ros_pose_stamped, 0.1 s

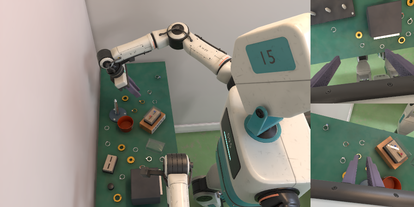R 437 -424 101, -44 -5 -90, -12 99 0, 22. L 321 99 182, 0 0 -100, 0 -100 0, 128. Base. Camera 391 417 1145, -3 -59 -80, -100 5 0
right_pose: {position: {x: 0.4369, y: -0.4237, z: 0.1014}, orientation: {x: 0.059, y: -0.972, z: 0.013, w: 0.226}}
right_gripper: {position: 0.0224}
left_pose: {position: {x: 0.3205, y: 0.0993, z: 0.1818}, orientation: {x: -1.000, y: 0.000, z: 0.000, w: 0.000}}
left_gripper: {position: 0.1280}
base: {forward: 0.0000, left: 0.0000, turn_left: 0.000}

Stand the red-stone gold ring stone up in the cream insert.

right_pose: {position: {x: 0.4332, y: -0.4325, z: 0.0814}, orientation: {x: -0.019, y: -0.973, z: -0.006, w: 0.230}}
